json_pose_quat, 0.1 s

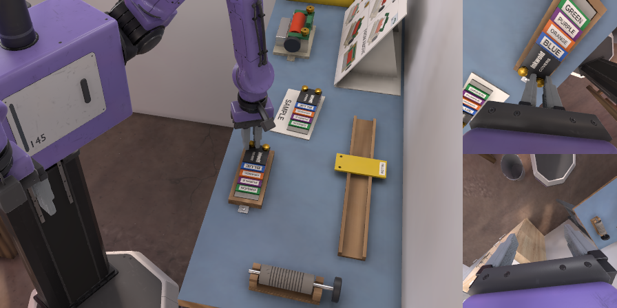R 361 -223 393, 0 0 -100, 0 100 0, 94. L 277 395 58, 1 0 -100, -59 -81 0, 17. Base. Camera 905 -367 1018, -47 52 -71, 74 67 0
{"right": {"position": [0.361, -0.223, 0.393], "rotation": [0.001, -0.001, 1.000, 0.001], "gripper": 0.094}, "left": {"position": [0.277, 0.395, 0.058], "rotation": [0.002, -0.951, 0.308, -0.002], "gripper": 0.017}, "base": [0.000, 0.000, 0.000]}

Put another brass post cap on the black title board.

{"right": {"position": [0.361, -0.223, 0.392]}, "left": {"position": [0.277, 0.395, 0.057], "rotation": [0.001, -0.935, 0.353, -0.002], "gripper": 0.009}}
